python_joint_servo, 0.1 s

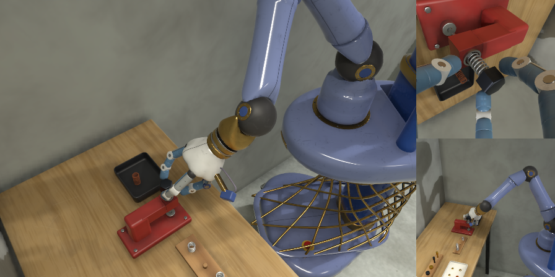R joints 5 34 55 113 90 -50 -76, 552 254 134, 66 -1 -75, 75 1 66, 43, tips 0 -37 147, 23 11 150, -24 11 150. Torso joints 473. Camera 526 709 771, -8 -67 -74, -99 12 0
arm.servo_j([0.096, 0.599, 0.968, 1.971, 1.573, -0.876, -1.327])
arm.gripper.move(0.043)
arm.move_thumb(0.000, -0.037, 0.147)
arm.move_index(0.023, 0.011, 0.150)
arm.move_middle(-0.024, 0.011, 0.150)
torso.move(0.473)

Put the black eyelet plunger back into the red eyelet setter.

arm.servo_j([0.096, 0.599, 0.969, 1.971, 1.574, -0.876, -1.327])
arm.gripper.move(0.056)
arm.move_thumb(0.000, -0.039, 0.147)
arm.move_index(0.030, 0.016, 0.147)
arm.move_middle(-0.031, 0.016, 0.148)
